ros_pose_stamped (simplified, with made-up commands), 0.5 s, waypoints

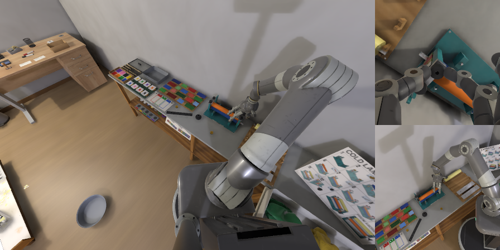R 535 -309 133, 0 0 -100, 11 99 0, 20, tips 0 -23 175, 30 95 176, 0 20 177, -30 99 175. Base. Camera 9 150 898, 54 -4 -84, -8 -100 0
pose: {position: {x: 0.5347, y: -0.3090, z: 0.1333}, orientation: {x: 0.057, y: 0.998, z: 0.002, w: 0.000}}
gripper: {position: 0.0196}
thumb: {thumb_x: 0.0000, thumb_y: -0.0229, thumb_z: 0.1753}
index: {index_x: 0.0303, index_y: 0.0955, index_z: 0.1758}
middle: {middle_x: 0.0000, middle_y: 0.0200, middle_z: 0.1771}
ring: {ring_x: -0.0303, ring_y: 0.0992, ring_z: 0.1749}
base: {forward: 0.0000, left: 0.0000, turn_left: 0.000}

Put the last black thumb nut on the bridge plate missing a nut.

pose: {position: {x: 0.5345, y: -0.3090, z: 0.1332}, orientation: {x: 0.374, y: 0.927, z: 0.002, w: -0.002}}
gripper: {position: 0.0046}
thumb: {thumb_x: 0.0000, thumb_y: -0.0131, thumb_z: 0.1719}
index: {index_x: 0.0303, index_y: 0.0958, index_z: 0.1756}
middle: {middle_x: 0.0000, middle_y: 0.0041, middle_z: 0.1711}
ring: {ring_x: -0.0303, ring_y: 0.0990, ring_z: 0.1750}
base: {forward: 0.0000, left: 0.0000, turn_left: -0.001}
